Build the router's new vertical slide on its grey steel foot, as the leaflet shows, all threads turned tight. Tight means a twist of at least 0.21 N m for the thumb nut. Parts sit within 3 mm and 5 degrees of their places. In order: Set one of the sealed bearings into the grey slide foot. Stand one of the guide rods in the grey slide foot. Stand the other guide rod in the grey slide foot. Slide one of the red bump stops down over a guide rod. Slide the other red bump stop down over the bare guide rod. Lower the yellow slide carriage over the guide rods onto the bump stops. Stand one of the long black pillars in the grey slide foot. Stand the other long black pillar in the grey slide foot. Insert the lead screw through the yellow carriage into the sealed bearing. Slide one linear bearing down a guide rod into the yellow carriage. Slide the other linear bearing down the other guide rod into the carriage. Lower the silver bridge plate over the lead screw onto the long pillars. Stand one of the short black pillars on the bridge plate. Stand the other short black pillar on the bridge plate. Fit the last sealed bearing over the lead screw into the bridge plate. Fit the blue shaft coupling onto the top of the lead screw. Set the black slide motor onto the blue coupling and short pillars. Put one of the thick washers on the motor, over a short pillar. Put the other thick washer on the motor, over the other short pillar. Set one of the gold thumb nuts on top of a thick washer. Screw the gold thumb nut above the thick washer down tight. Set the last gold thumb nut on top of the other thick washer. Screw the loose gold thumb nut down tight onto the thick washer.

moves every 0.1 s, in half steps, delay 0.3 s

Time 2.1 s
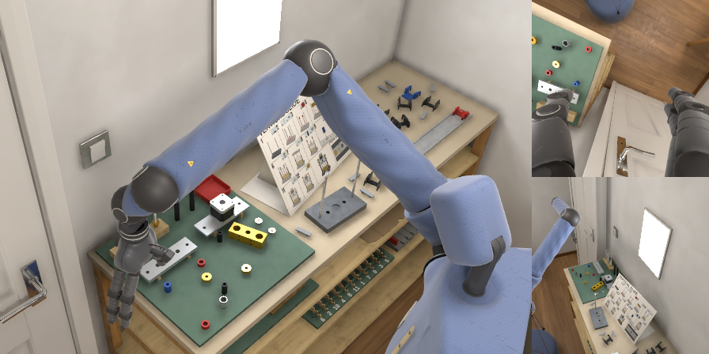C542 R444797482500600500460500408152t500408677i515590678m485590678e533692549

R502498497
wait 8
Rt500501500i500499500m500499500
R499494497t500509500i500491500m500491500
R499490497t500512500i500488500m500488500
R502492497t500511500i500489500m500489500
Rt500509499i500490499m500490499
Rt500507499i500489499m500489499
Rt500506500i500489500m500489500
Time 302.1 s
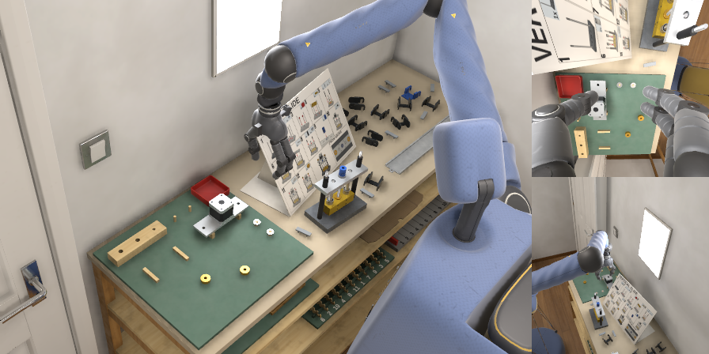C542 R514809603503600498571496430073t500451677i515547678m485547678e612685626

R426564483503498503500e418544491
R442570485501498502500e435550498
R467560491e460544504
R488542497e483532510
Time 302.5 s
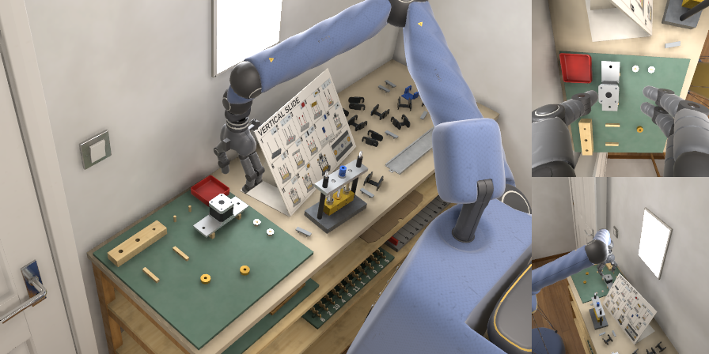C542 R493819598503600499573497431074t500451677i515547678m485547678e591691622

R500520500e497518510
hold
R501498496
hold
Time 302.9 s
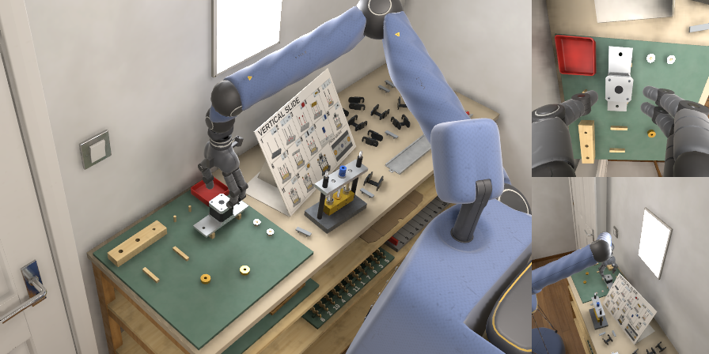C542 R485832596502600499573498432074t500451677i515547678m485547678e580699621

R501500498
R500516500
R499532502
R498542501
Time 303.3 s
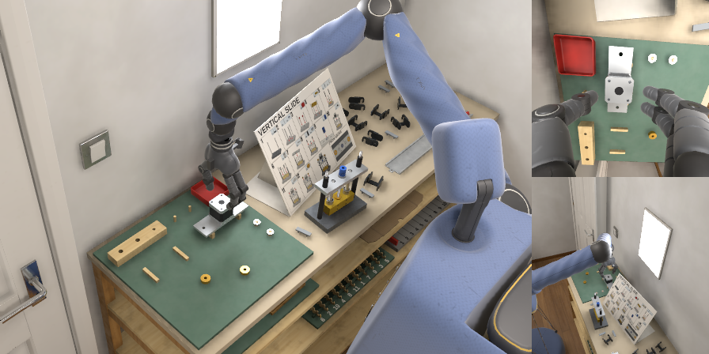C542 R485833596502600499573498432074t500451677i515547678m485547678e580699622

R498544499501500502500
R501536498
R502524499
R501510496
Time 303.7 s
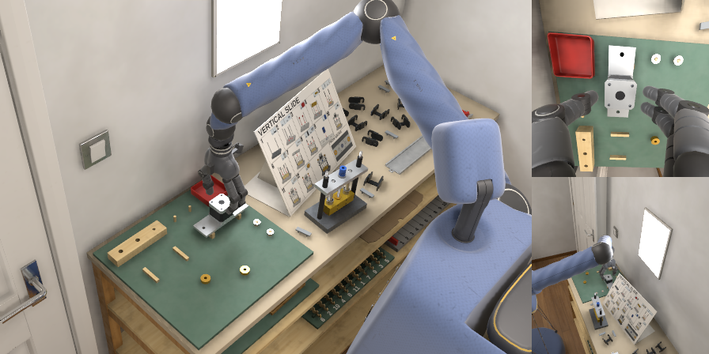C542 R484840597502600499573498432074t500451677i515547678m485547678e578704623

R499502496500500500500
hold
hold
Rt500504500i500496500m500496500
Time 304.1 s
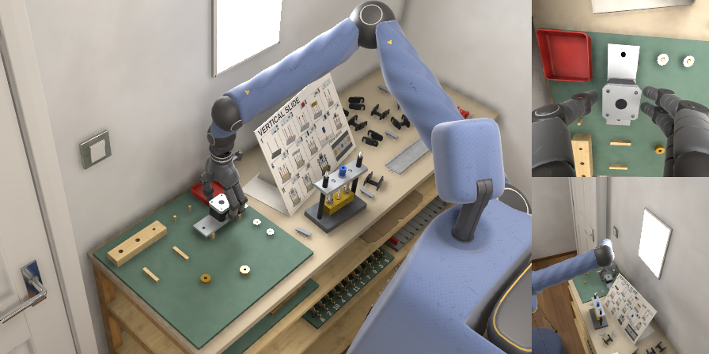C542 R485846597501600500573499432074t500451677i515547678m485547678e578707624

Rt500505500i500495500m500495500
Rm500495500
Rt500505500i500495500m500495500
Rt500505500i500495500m500495500
Rt500505500i500495500m500495500
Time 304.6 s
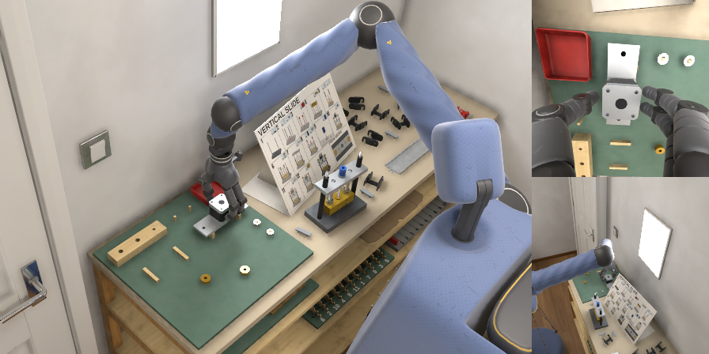C542 R484846597501600500573499432069t500454677i515544678m485545678e577708624

Rt500506500i500495500m500495500
Rt500506500i500495500m500495500
Rt500506500i500501500m500500499
Rt500506498i500496499m500495499
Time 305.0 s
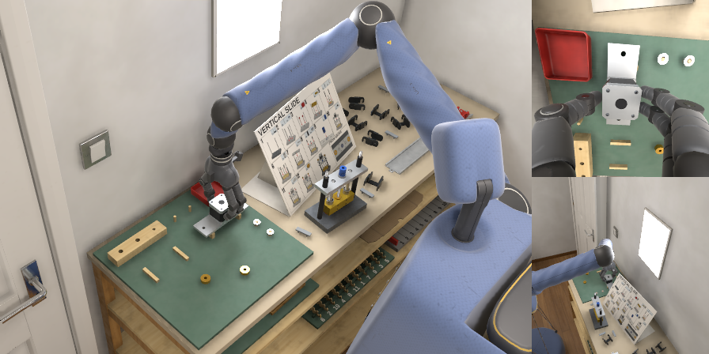C542 R484846597501600500573499432058t500459677i515539678m485539678e577708624

Rt500517495i500487497m500486497
Rt500527490i500477494m500477494
Rt500529490i500476494m500476494
Rt500530490i500476494m500476494
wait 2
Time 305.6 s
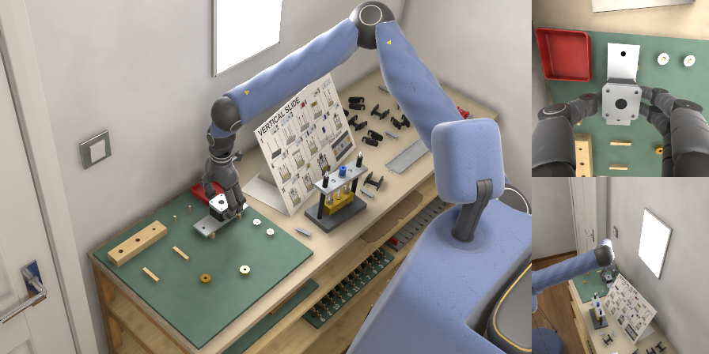C542 R484846597501600500573499432050t500464676i515537678m485537678e577708624

R501472496e503484495
R501446496e511468490
R501414498e519454489
R501390496e524448486
R501378496e528442480
R501382496e524444477
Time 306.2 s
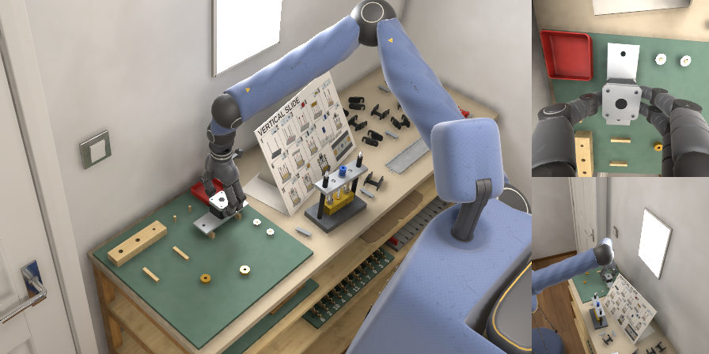C542 R484842597501600500573499432050t500464676i515537678m485537678e579704623

R501386498e523444477
R502388499e521446474
R515390500e531448477
R531396500e545452485
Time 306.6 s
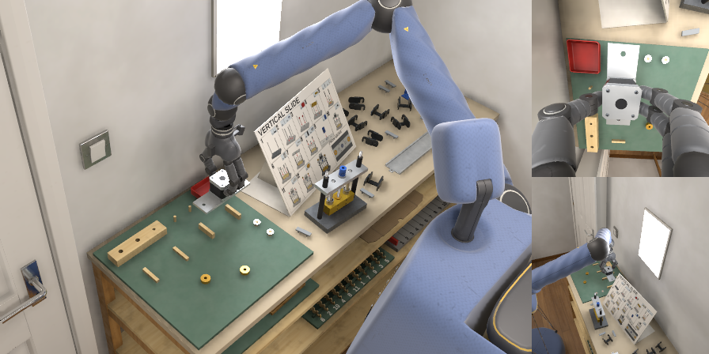C542 R485819597501600500573499432050t500464676i515537678m485537678e585691620

R559414505500502500500e565460498
R582436509500504500500e582470511
R598460511e590484521
R605478511501502498500e593494524
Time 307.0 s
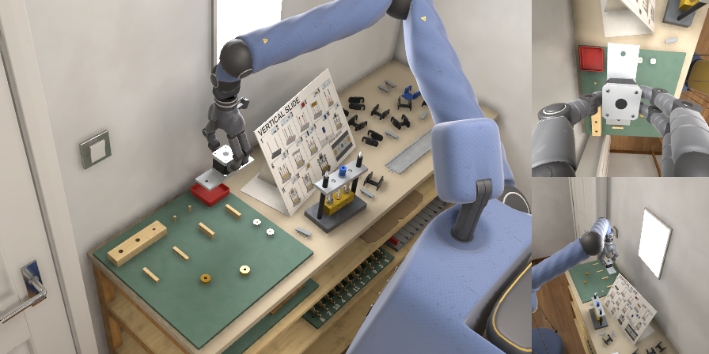C542 R488797597501600500573499432050t500464676i515537678m485537678e594680615

R605490511501504498500e592502526
R605492511499504498500e597506525
R607494511499504498500e597510523
R607494511e600514520
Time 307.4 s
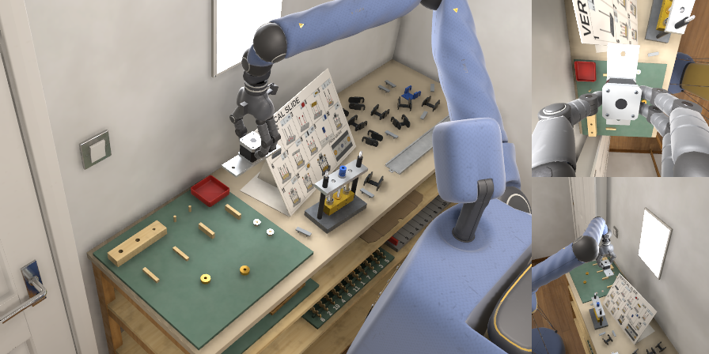C542 R508788600500600500572500431050t500464676i515537678m485537678e614675619

R607494511501504498500e601516516
R607494511501504498500e604518513
R605494511e605522511
R605496511501502498500e605528509
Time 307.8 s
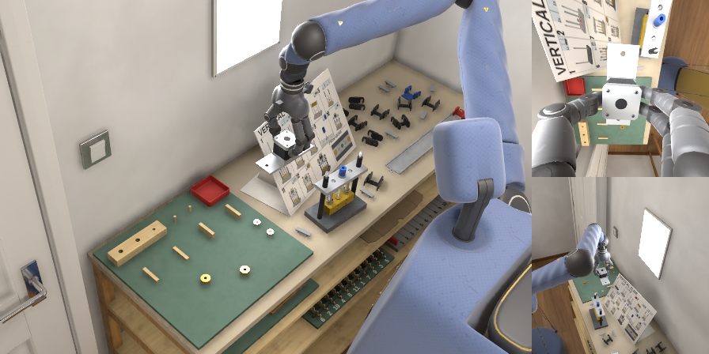C542 R531788603500600499570499429050t500464676i515537678m485537678e636677624

R605500511501504498500e606534507
R603506510499504498500e604540506
R595518510499504498500e591546507
R579530508e576550509
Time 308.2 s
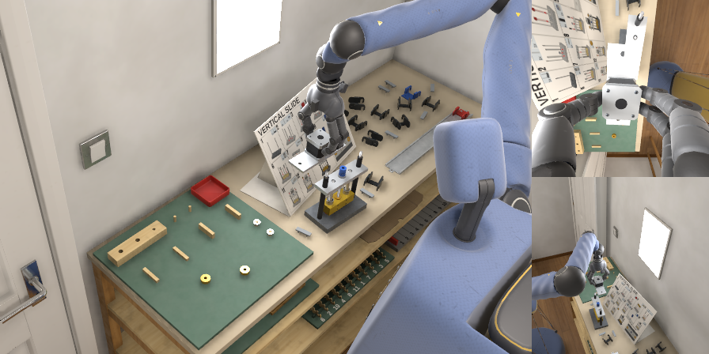C542 R554788606500600500568500427050t500464676i515537678m485537678e660681626

R548534504e545540510
R521530499e516526510
R505516497e502514507
Re503508503
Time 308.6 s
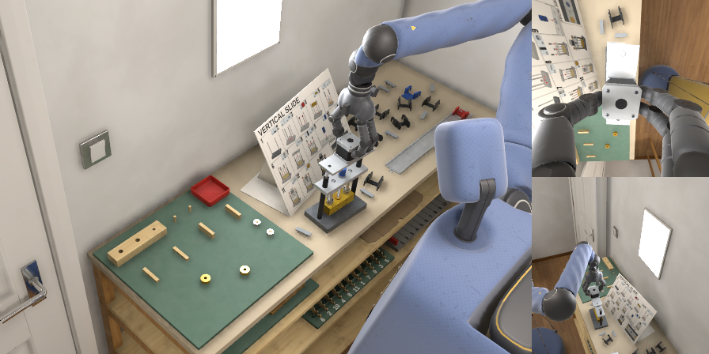C542 R574793609500600499566499425050t500464676i515537678m485537678e680691627

hold
hold
hold
hold
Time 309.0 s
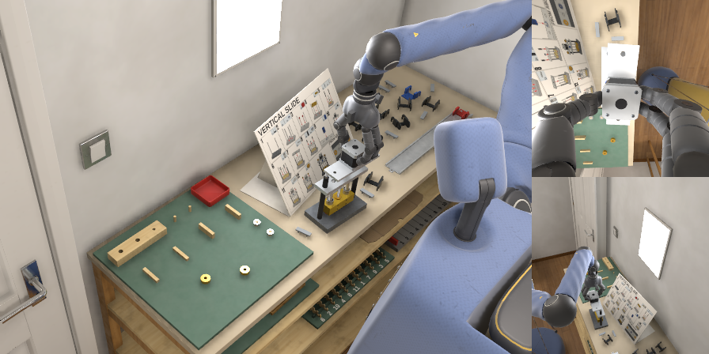C542 R577798609501600499566498425050t500464676i515537678m485537678e682694629

R496492499
R494494500
R493496504
R493496504
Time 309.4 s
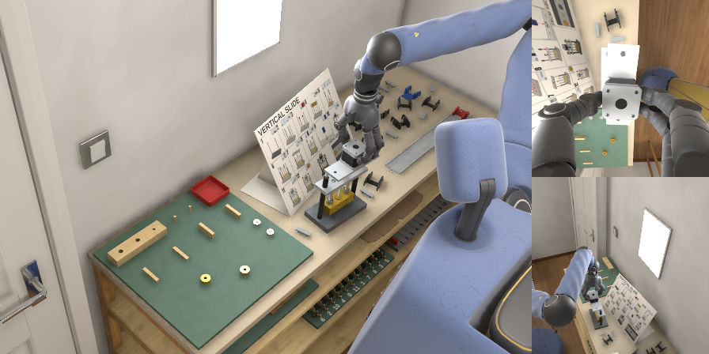C542 R577798609501600499566498425050t500464676i515537678m485537678e682694629

R493496504
R493494504
R493494504
R493494504
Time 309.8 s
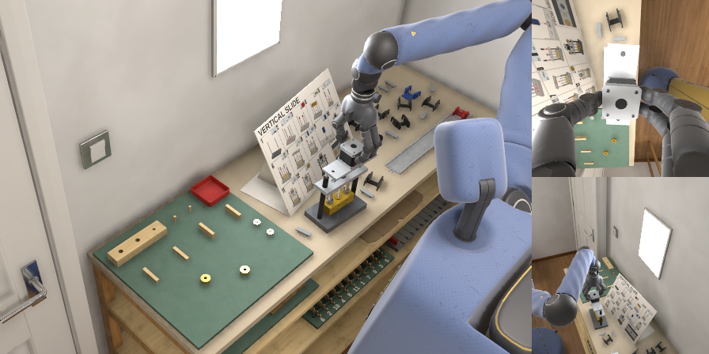C542 R576798611501600499566498425050t500464676i515537678m485537678e681694629

R493496504
R493496504
R495496505
R495496505
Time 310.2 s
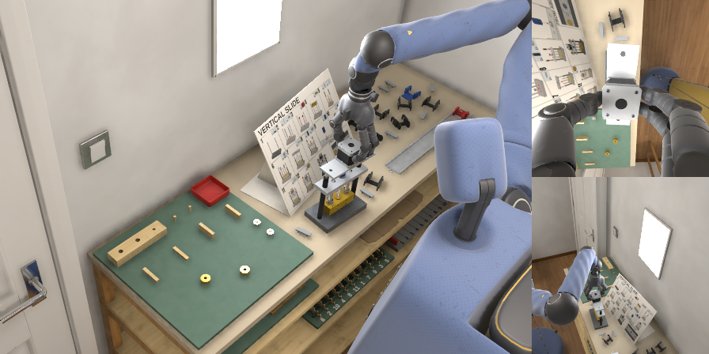C542 R574799612501600499566498425050t500464676i515537678m485537678e679694630

R495498503
R496500499e498502501
R499502498e498502499
R501502496
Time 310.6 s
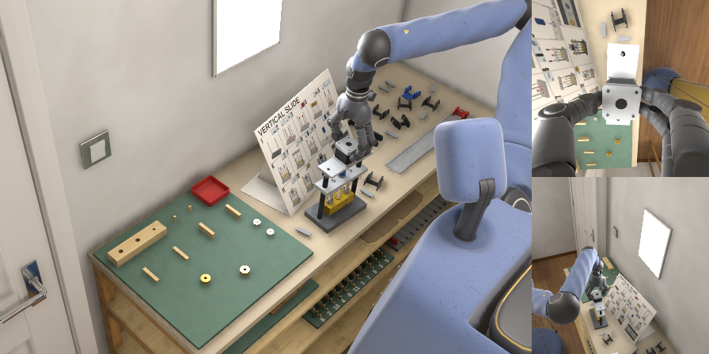C542 R573800614501600499566498425050t500464676i515537678m485537678e678694630

R501504496
R501504498
R501504498
R499504496
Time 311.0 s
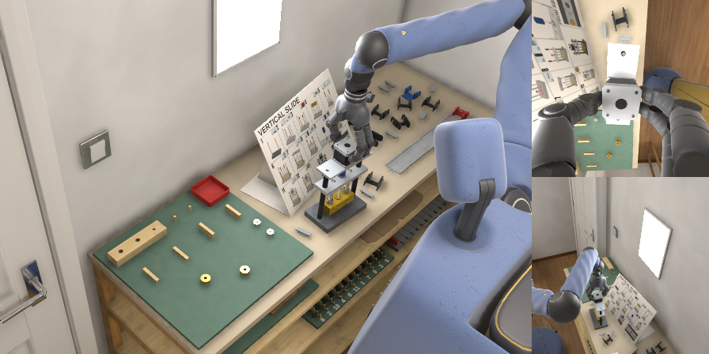C542 R572802614501600499566498425050t500464676i515537678m485537678e677694630

R499504496
R499502496500500500500
R501500496
hold
